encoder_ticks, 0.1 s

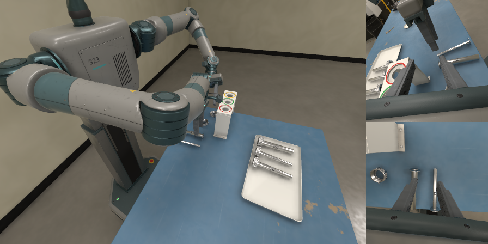R joints 88 -9 -106 101 -95 75 -76, 409 175 109, 0 0 -100, 11 -99 0, 47. L joints 70 96 -107 127 -26 26 -121, 390 314 169, 34 -81 -47, -93 -23 -29, 58. Torso joints 814. Base. Camera 681 -342 690, -43 60 -68, 84 54 -4
3051,1950,847,3195,968,2904,1184,47,2840,3139,830,3494,1756,2344,668,58,814,0,0,2048

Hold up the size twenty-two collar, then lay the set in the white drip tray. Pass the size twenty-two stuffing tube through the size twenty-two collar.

3040,1927,837,3169,958,2897,1174,47,2843,3187,758,3421,1877,2397,589,58,813,0,0,2048
